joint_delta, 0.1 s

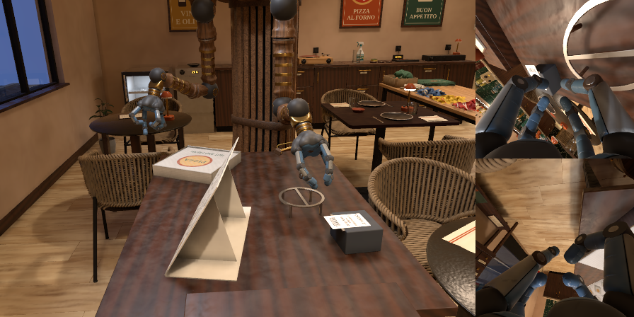R joints -28 -21 30 132 14 -86 -75, 500 -273 143, 44 8 -89, 14 98 16, 15, tips 0 0 179, 34 0 132, 0 34 132, -34 0 132. L joints 24 -1 14 107 -11 -63 35, 549 675 132, 43 56 -71, -13 -73 -67, 40, tips 0 30 179, 30 0 179, 0 -29 179, -29 0 179. Torso joints 523. Base. Camera 1626 1171 624, -74 -58 -33, -61 79 -2

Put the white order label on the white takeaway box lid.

R500500500500500500500501i500500500m500500500r500499501 L497525497448444556615500t500500500i500500499m500501499r500500500
